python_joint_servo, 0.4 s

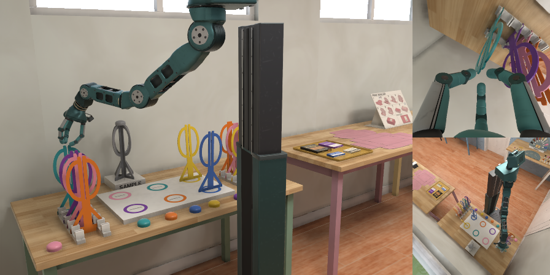R joints 41 46 54 -5 -54 -138, 597 -388 1055, 40 12 -91, -29 96 0, 25, tips 0 -21 152, 18 10 152, -19 11 153. Torso joints 831. Base. Camera 452 1297 1416, -26 -94 -22, -96 27 -2
arm.servo_j([0.713, 0.802, 0.945, -0.083, -0.949, -2.402])
arm.gripper.move(0.025)
arm.move_thumb(0.000, -0.021, 0.152)
arm.move_index(0.018, 0.010, 0.152)
arm.move_middle(-0.019, 0.011, 0.153)
torso.move(0.831)
base.move(0.000, 0.000, 0.000)

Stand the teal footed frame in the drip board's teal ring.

arm.servo_j([0.696, 0.856, 0.723, -0.113, -0.783, -2.359])
arm.gripper.move(0.015)
arm.move_thumb(0.000, -0.016, 0.152)
arm.move_index(0.014, 0.008, 0.152)
arm.move_middle(-0.013, 0.007, 0.153)
